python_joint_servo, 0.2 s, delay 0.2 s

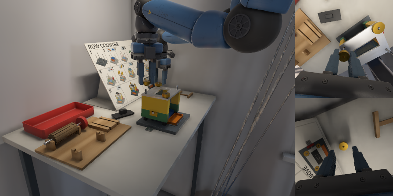R joints 8 18 66 0 -84 -89, 535 -280 64, 1 0 -100, -99 16 0, 43. L joints -23 4 102 0 -106 157, 429 68 161, -1 1 -100, -72 -69 0, 26. Torso joints 808. Base. Camera 129 626 326, 44 -83 -34, -88 -47 2
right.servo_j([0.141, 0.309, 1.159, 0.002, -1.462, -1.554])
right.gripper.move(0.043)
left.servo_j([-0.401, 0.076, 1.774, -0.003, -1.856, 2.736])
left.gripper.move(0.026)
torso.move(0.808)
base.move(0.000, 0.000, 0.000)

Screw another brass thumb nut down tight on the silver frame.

right.servo_j([0.141, 0.309, 1.158, 0.003, -1.462, -1.555])
left.servo_j([-0.407, 0.073, 1.749, -0.003, -1.822, 2.756])
left.gripper.move(0.021)
